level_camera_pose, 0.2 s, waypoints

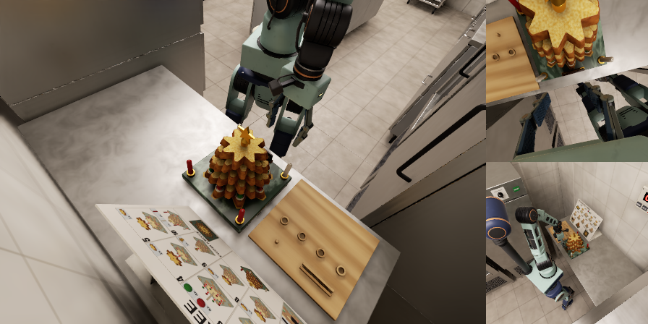R 167 462 428, -1 100 -2, -73 0 69, 82. Base. Camera 608, 9 82 56, 99 -11 0
R542616357499600498427500569082 B500500500

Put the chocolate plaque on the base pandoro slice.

R548608357499600499427500569082
